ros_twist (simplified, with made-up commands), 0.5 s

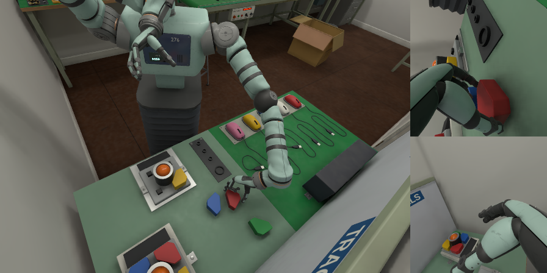R 380 3 460, 68 51 -53, 60 -80 0, 81, tips 13 -10 103, 18 89 104, 3 90 105. L 549 276 32, 40 -29 -87, 59 81 0, 45, tips 13 1 105, 13 -77 105, 6 -36 62. Base. Camera 824 80 742, -62 11 -78, 5 99 9

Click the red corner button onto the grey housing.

right_twist: {linear: {x: 0.000, y: 0.000, z: 0.000}, angular: {x: 0.00, y: 0.00, z: 0.00}}
right_gripper: {position: 0.081}
right_thumb: {thumb_x: 0.000, thumb_y: 0.000, thumb_z: 0.000}
right_index: {index_x: 0.000, index_y: 0.000, index_z: 0.000}
right_middle: {middle_x: 0.000, middle_y: 0.000, middle_z: 0.000}
left_twist: {linear: {x: 0.000, y: -0.001, z: -0.014}, angular: {x: 0.00, y: 0.00, z: 0.00}}
left_gripper: {position: 0.037}
left_thumb: {thumb_x: 0.000, thumb_y: -0.009, thumb_z: 0.000}
left_index: {index_x: 0.001, index_y: 0.008, index_z: 0.000}
left_middle: {middle_x: 0.000, middle_y: 0.000, middle_z: 0.000}
cmd_vel: {linear: {x: 0.000, y: 0.000}, angular: {z: 0.000}}
